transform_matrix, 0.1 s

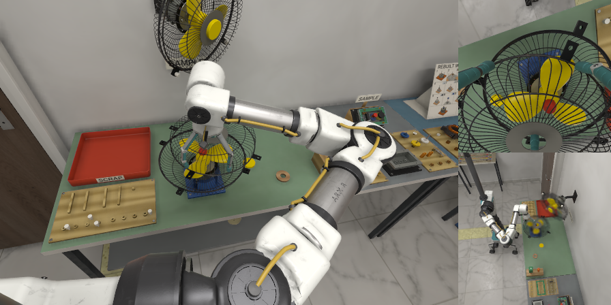R 484 -171 1034, 14 -3 -99, 63 78 7, 143, tips 0 -75 201, 64 39 201, -73 42 200. Base. Camera -39 -154 1601, 69 -10 -72, -9 -99 6
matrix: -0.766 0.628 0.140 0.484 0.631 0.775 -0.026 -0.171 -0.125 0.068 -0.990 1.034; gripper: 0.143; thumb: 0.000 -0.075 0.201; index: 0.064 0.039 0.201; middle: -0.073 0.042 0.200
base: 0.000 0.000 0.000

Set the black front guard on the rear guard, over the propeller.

matrix: -0.777 0.614 0.140 0.461 0.617 0.786 -0.023 -0.137 -0.124 0.069 -0.990 1.019; gripper: 0.128; thumb: -0.002 -0.061 0.202; index: 0.042 0.032 0.202; middle: -0.045 0.026 0.203
